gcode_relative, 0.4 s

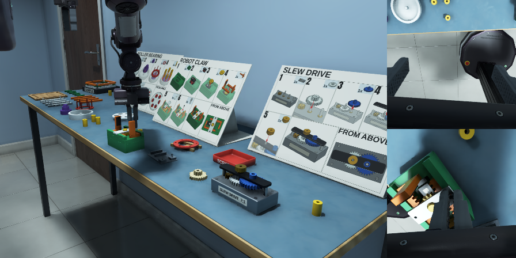R 460 80 71, 0 0 -100, 95 -31 0, 5. L 348 376 383, 0 0 -100, 0 -100 0, 110. Base. Camera 82 -943 375, 49 82 -29, 86 -51 0

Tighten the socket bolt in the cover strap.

T1 G91 G1 X0.5 Y-0.4 Z-1.0 A0.0 B-0.2 C-49.8 S0.0
T2 G91 G1 X-0.3 Y-0.1 Z0.1
